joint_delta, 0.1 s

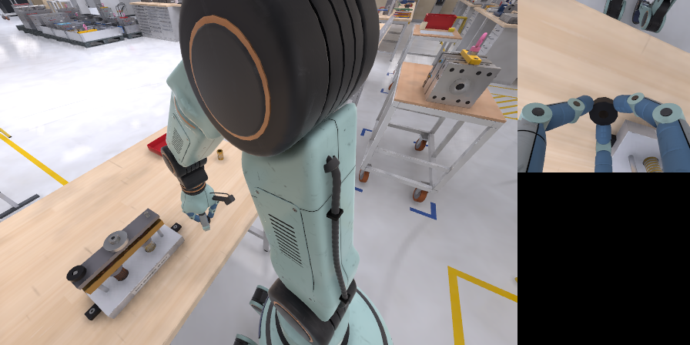R joints 19 -1 131 6 41 -99, 295 -105 935, 1 1 -100, 26 97 1, 25, tips 0 -21 146, 18 10 145, -18 10 146. Torso joints 216. Base. Head -66 45. Camera 8 135 1467, 29 -65 -70, -92 -40 0

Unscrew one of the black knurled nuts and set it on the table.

R495553523503426664485t500510496i489494494m512491493 B500500500
